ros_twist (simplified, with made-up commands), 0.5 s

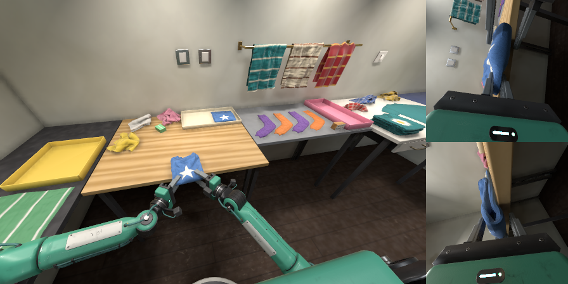R 569 -34 792, 78 62 -7, -9 0 -100, 55. L 570 56 792, 85 -53 -7, -8 -1 -100, 14. Base. Head -12 38. Camera 138 -17 1341, 77 -16 -62, -21 -98 0

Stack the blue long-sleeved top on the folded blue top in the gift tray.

right_twist: {linear: {x: -0.001, y: 0.000, z: 0.001}, angular: {x: 0.00, y: 0.00, z: 0.00}}
right_gripper: {position: 0.042}
left_twist: {linear: {x: 0.000, y: 0.000, z: 0.000}, angular: {x: 0.00, y: 0.00, z: 0.00}}
left_gripper: {position: 0.009}
cmd_vel: {linear: {x: 0.000, y: 0.000}, angular: {z: 0.000}}
head: {pan: 0.00, tilt: 0.00}
